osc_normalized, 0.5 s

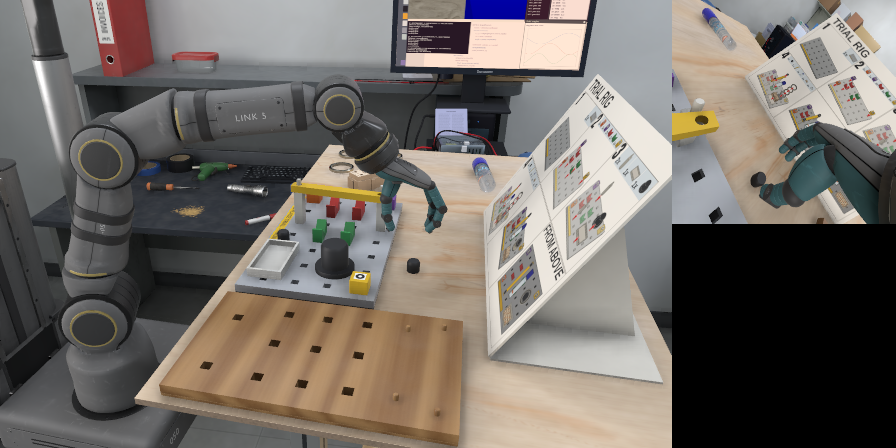R 514 143 77, 0 0 -100, 96 30 0, 45, tips 13 13 104, 18 71 105, 3 69 105. Base. Camera 576 -590 438, -21 87 -44, 97 23 -1

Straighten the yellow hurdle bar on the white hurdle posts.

[-0.243, 0.164, 0.125, 0.000, 0.006, 0.550, 0.26, 0.000, 0.001, 0.000, 0.000, -0.041, 0.004, 0.000, -0.025, 0.001, 0.000, 0.000, 0.000]
